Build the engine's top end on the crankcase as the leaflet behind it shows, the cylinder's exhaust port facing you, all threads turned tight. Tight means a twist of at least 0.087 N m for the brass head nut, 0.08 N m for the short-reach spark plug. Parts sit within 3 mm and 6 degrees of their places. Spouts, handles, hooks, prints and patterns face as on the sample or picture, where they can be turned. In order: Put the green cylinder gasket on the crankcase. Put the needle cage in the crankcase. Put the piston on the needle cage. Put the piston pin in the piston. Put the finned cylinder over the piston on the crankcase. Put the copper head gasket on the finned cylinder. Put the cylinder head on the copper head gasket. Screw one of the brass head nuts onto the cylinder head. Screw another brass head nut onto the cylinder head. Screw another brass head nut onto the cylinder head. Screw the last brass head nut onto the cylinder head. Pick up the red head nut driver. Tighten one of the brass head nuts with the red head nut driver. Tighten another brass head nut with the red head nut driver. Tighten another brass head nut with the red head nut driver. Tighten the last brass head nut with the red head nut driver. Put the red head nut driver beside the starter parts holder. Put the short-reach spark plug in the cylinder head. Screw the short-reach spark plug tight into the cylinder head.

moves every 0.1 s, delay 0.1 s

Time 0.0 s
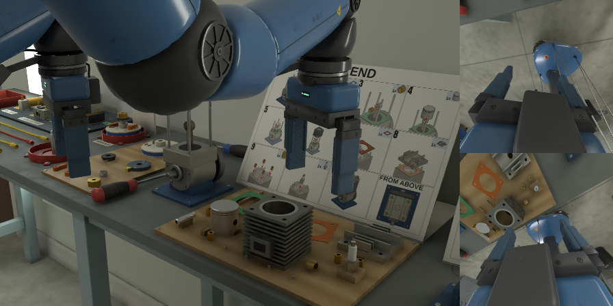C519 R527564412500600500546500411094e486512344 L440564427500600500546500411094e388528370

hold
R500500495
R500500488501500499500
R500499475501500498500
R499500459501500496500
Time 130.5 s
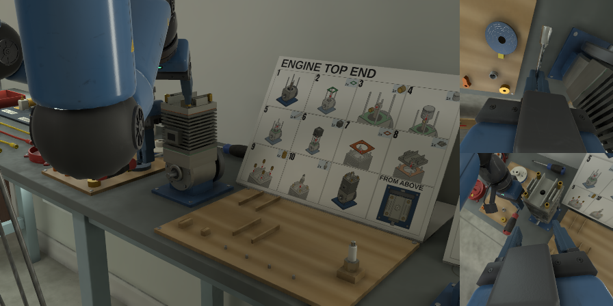C519 R469550479502574567600501497065e465532364 L451592515508599486585486450006e401526458

L494461506485463491500
L497462503485463490500
L500462501486465489500
L501463500486466488500
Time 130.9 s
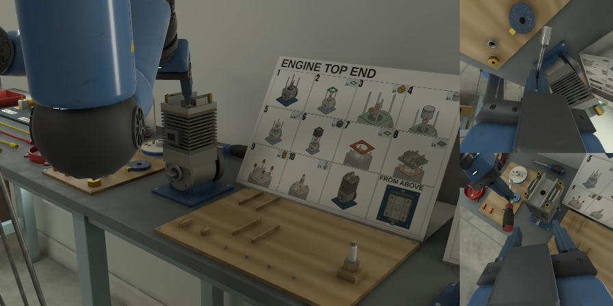C519 R469551479502574567600501497065e465532364 L448575518533591475594468508006e396526460

L501464500484467488500
L503464500484468487500
L505466499485469487500
L507469498487470487500
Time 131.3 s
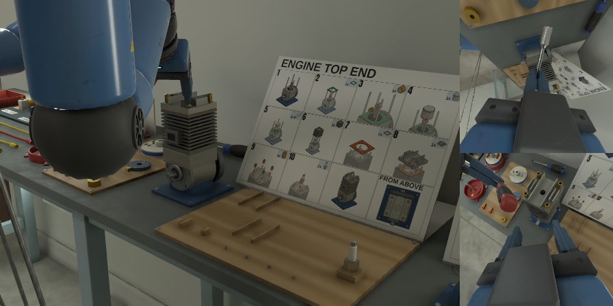C519 R469550479502574567600501497065e465532364 L449558518561577480570460560006e390528455

L508470497490471487500
L509472495491472486500
L509473494491474484500
L509474495491476483500
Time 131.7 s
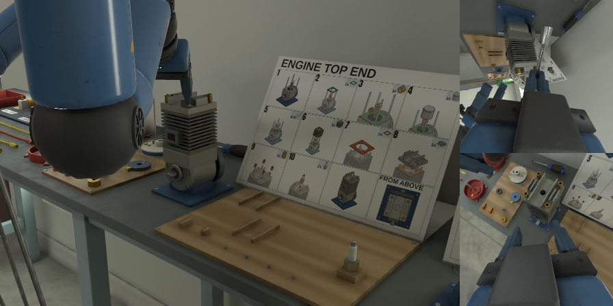C519 R469550479502574567600501497065e465532364 L452545517579561500528463589006e386531443

L510474495491477482500
L513477492491479480500
L516481489492480480500
L521488484494481482500
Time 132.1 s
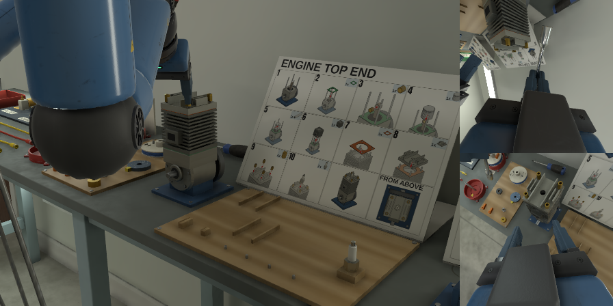C519 R469550479502574567600501497065e465532364 L457534515589539523486475596006e381532427

L524494481496482483500
L522497481497485485500
L519499484498488488500
L513500489499492492500
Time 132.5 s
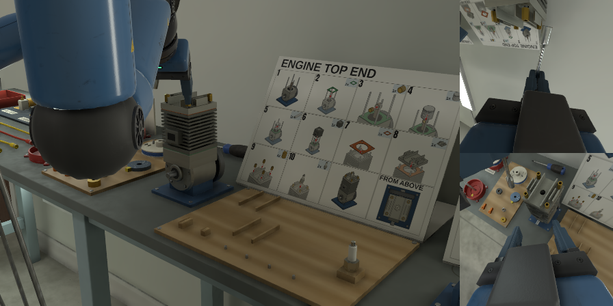C519 R469550479502574567600501497065e465532364 L465531508588521543458489590006e372530414

L508499493500496495500
L504499497500499497500
hold
hold
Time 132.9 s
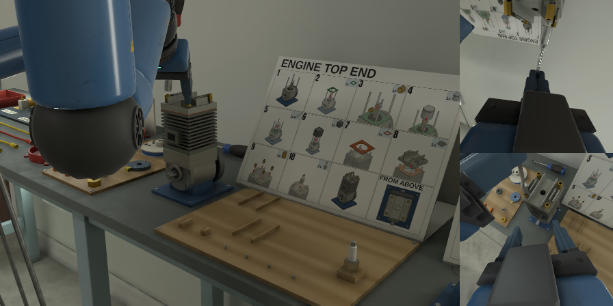C519 R469550479502574567600501497065e465532364 L470530504585511552448495586006e368529414

hold
L501502499
L501505499
L501505499
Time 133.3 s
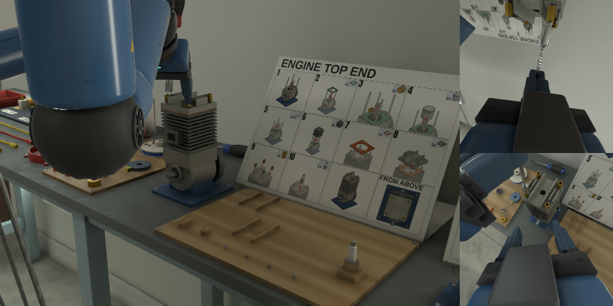C519 R469550479502574567600501497065e465532364 L471531504585511552449496586006e368529414

L500503500
hold
L499500501
L499500499
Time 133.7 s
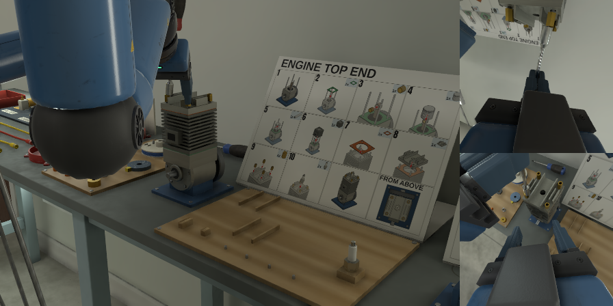C519 R469550479502574567600501497065e465532364 L471532504585511552449496586006e368529414

L499500498
L499500499
L498501501
L498501500500499501500
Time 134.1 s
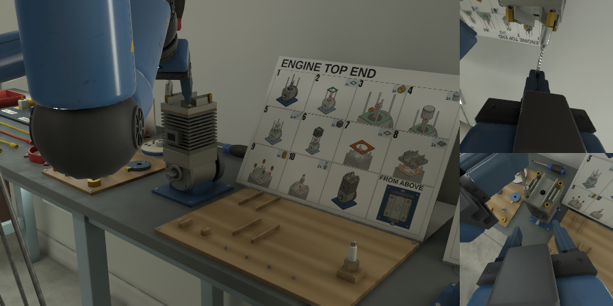C519 R469550479502574567600501497065e465532364 L471532503585511552449495586006e367529413

L499501498
L499501499
L498501501
L498501500
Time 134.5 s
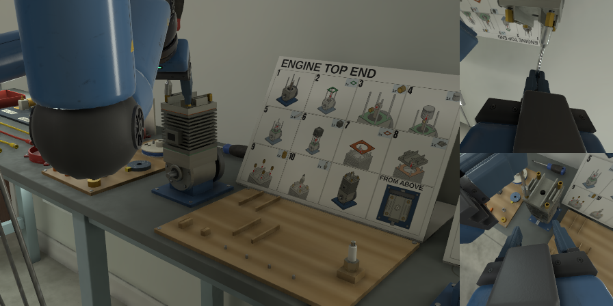C519 R469550479502574567600501497065e465532364 L470532503584511552448494585006e367529413

L498501499
hold
L498500501
L497500500
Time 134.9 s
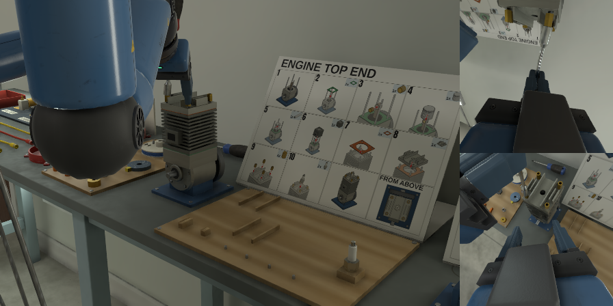C519 R469551479502574567600501497065e465532364 L470532503584511552448495585006e367529413

L497500499500500500500
L497500498501501498500
L495500499501501496500
L495499499500500494500
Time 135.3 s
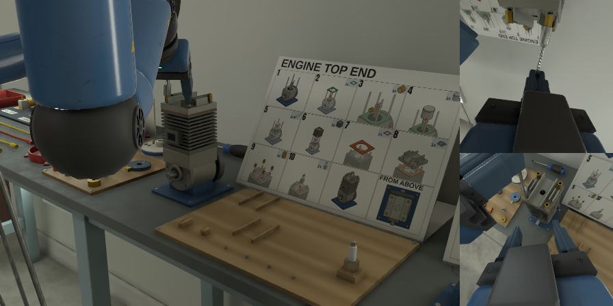C519 R469550479502574567600501497065e465532364 L469532503585509552448495586006e367529412

L496500500500499495500
L497501499501500496500
L498501500501500496500
hold
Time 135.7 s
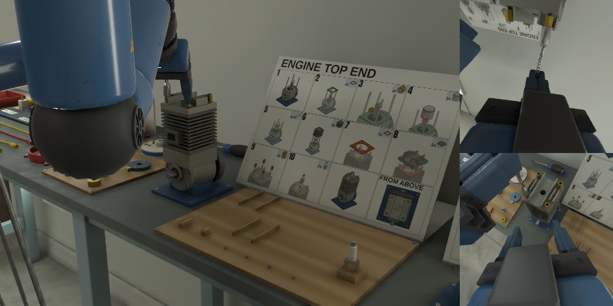C519 R469550479502574567600501497065e465532364 L467533503585501552448499586006e366529411

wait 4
L501498500500500499500
hold
R500500500
hold
hold
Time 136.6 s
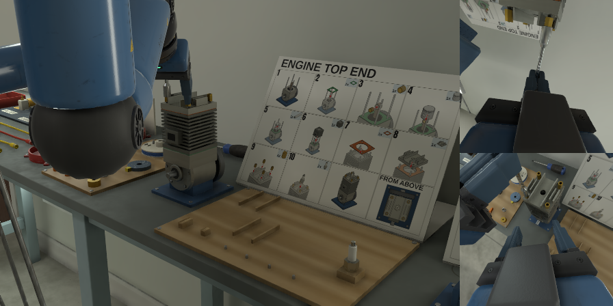C519 R469550479502574567600501497065e465532364 L467533503585500552448500585006e366529411

L501500500
L501502500
L501504500
L501504500500500500510
hold
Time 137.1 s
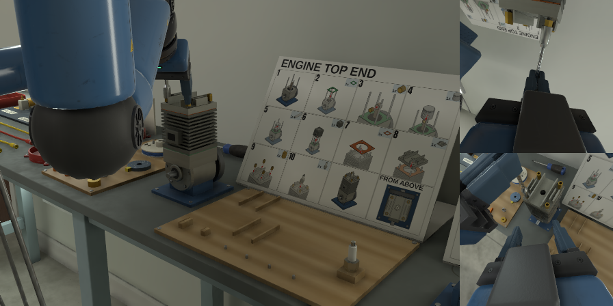C519 R469550479502574567600501497065e465532364 L467534503585500552448499585006e366529411

hold
L500500500
L500500500
hold
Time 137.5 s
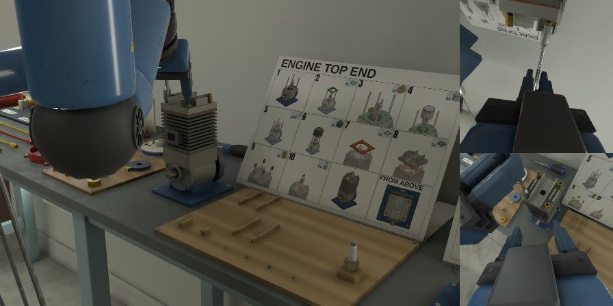C519 R469550479502574567600501497065e465532364 L468535503585500552448499585016e366529411

hold
hold
hold
hold
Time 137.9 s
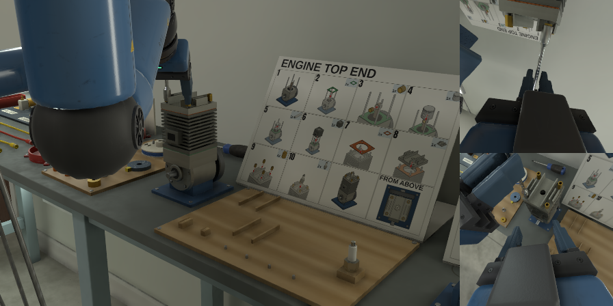C519 R469550479502574567600501497065e465532364 L467535503585500552448500585016e367529411

hold
L499500500
hold
hold
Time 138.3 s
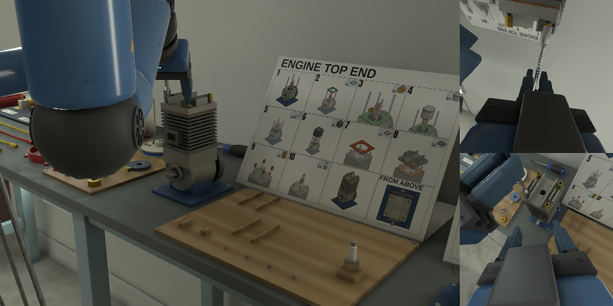C519 R469550479502574567600501497065e465532364 L467535503585500552448499585016e366529411

hold
L501500500
L502500501 B499500500
L502500502 B497500500
L503500503 B495501500
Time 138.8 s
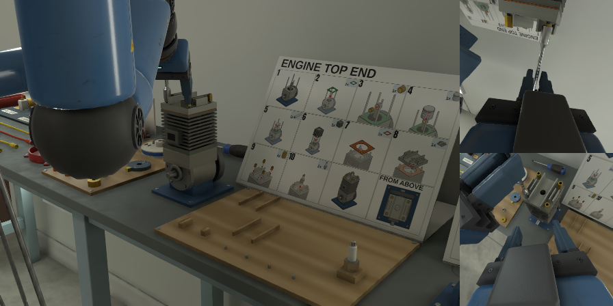C519 R469551479502574567600501497065e465532364 L468535503585500552448500585016e367529411

L504499505 B493501500
L505499506 B491500500
L506500507 B490500500
L507500507 B489500500
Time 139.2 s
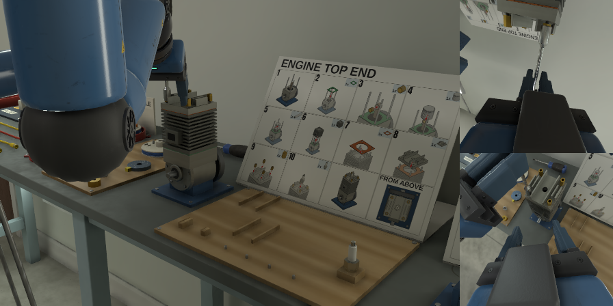C519 R467551478502574567600501497065e463532362 L468535504585500552448500585016e366529411

L508499509 B488500500
L509500510 B487500500
L509500510 B486501500
L510499511 B485501500
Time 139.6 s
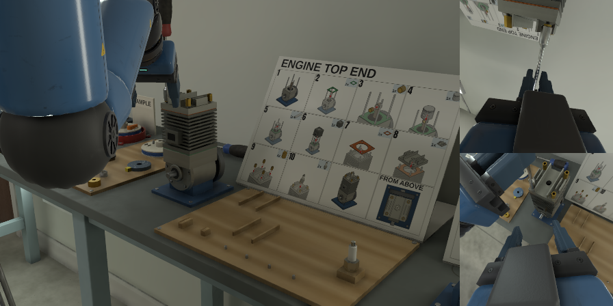C519 R464551474502574567600501497065e459532358 L468535503585500552448499585016e366531411

L510500511 B484501500
L510500511 B484500500
L510500512 B484500500
L511499512 B484500500
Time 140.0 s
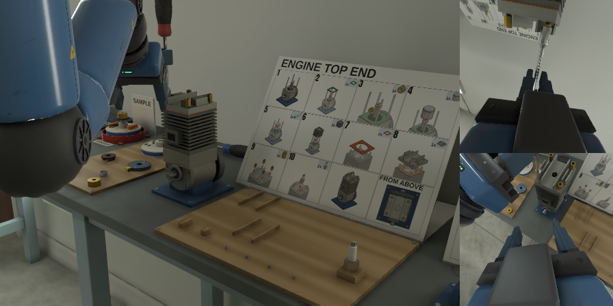C519 R459550468502574567600501497065e455532353 L467535503585500552448500585016e366532412

L511500512 B484501500
L510500511 B485501500
L509500511 B486500500
L509500511 B486500500
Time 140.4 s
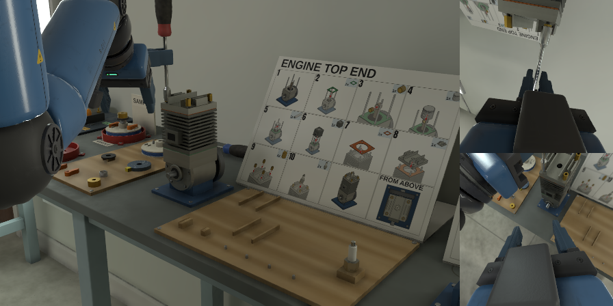C519 R454550463502574567600501497065e450532347 L468535503585500552448499585016e366532412

L509500510 B487500500
L508500508 B488501500
L507500508 B489500500
L506500507 B490500500
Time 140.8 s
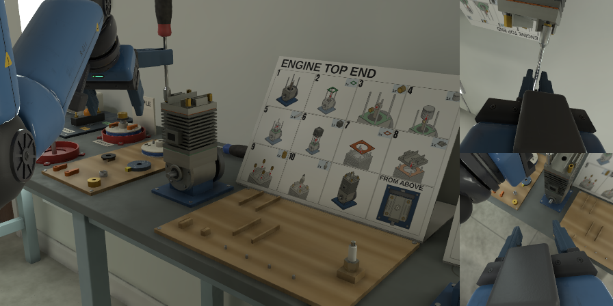C519 R450550458502574567600501497065e446532343 L468535503585500552448499585016e366532412

L505500506 B492500500
L505500505 B494501500
L503500504 B495500500
L502500503
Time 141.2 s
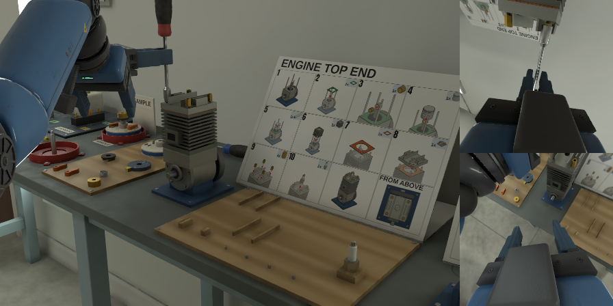C519 R448550455502574567600501497065e444532340 L468535503585500552448499585016e366532412

hold
hold
hold
hold
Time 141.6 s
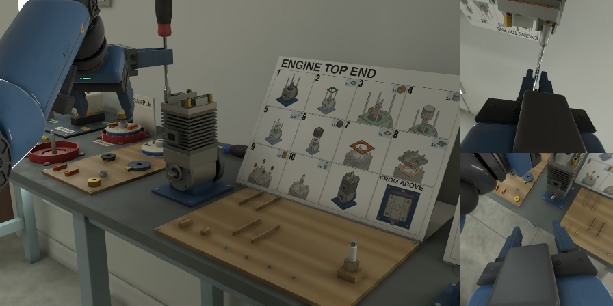C519 R447550455502574567600501497065e443532340 L468535503585500552448499585016e366532412

hold
R500494502499496497500
R502487505497491492500
R504475509494483486500
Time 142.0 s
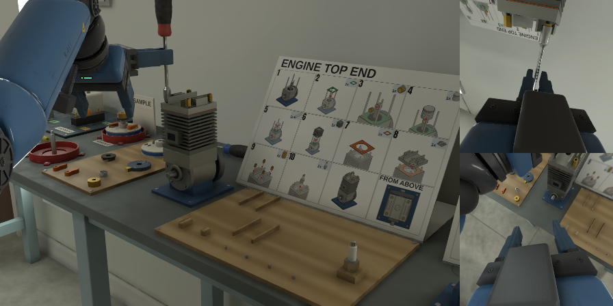C519 R447550455501575567600499499065e443532341 L468535503585500552448500585016e366532412

R505465514492475480500
R506458517491469476500
R507455519491465475500
R507458519491463476500
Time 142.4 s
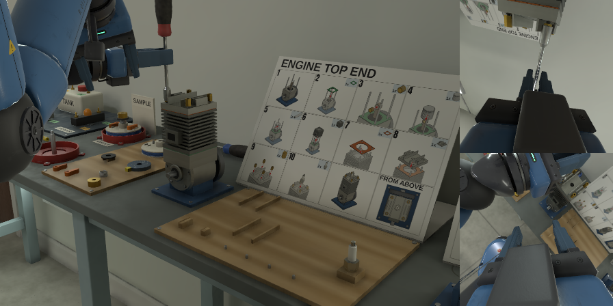C519 R450535461501581559590473535065e445529358 L468535503585500552448500585016e366532412

R507464518491463476500
R507472518493462477500
R507480519494461478500
R507487519495461479500
